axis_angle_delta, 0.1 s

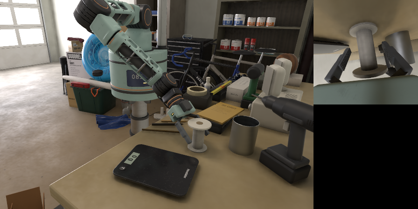R 652 163 47, 69 40 -60, -50 87 0, 80. Camera 1264 -71 424, -92 13 -38, 14 99 1

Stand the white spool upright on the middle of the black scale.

position: 0.7 0.3 -0.7; rotation: -0.17 -0.99 0.04 0.4
